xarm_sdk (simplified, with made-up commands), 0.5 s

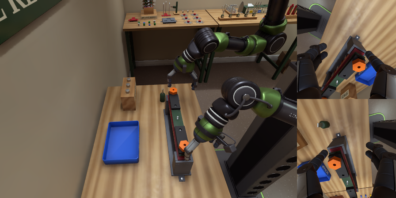R 364 -159 178, 0 0 -100, -99 15 0, 95, tips 0 -57 146, 12 55 146, -12 56 147. L 350 180 176, -1 0 -100, 89 46 -1, 96, tips 0 57 146, 12 -56 146, -12 -56 146. Base. Camera 513 455 684, 2 -72 -69, -100 1 -3
right.set_servo_cartesian([363.5, -158.7, 178.4, 179.9, 0.1, -98.9])
right.set_gripper_position(642)
right.move_thumb(0.0, -56.7, 145.8)
right.move_index(11.5, 55.3, 146.4)
right.move_middle(-11.5, 56.1, 146.5)
left.set_servo_cartesian([349.9, 179.8, 176.5, -179.6, -0.2, 117.2])
left.set_gripper_position(644)
left.move_thumb(0.0, 57.0, 145.6)
left.move_index(11.5, -55.9, 146.4)
left.move_middle(-11.5, -55.5, 146.3)
base.move(0.0, 0.0, 0.0)

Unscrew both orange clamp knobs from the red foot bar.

right.set_servo_cartesian([349.4, -149.9, 178.9, 179.9, 0.1, -102.8])
right.set_gripper_position(647)
right.move_thumb(0.0, -57.0, 145.8)
right.move_index(11.5, 55.7, 146.4)
right.move_middle(-11.5, 56.5, 146.4)
left.set_servo_cartesian([343.5, 183.3, 177.5, -180.0, 0.0, 105.4])
left.set_gripper_position(649)
left.move_thumb(0.0, 57.3, 145.6)
left.move_index(11.5, -56.3, 146.3)
left.move_middle(-11.5, -56.0, 146.2)
base.move(0.0, 0.1, 0.0)
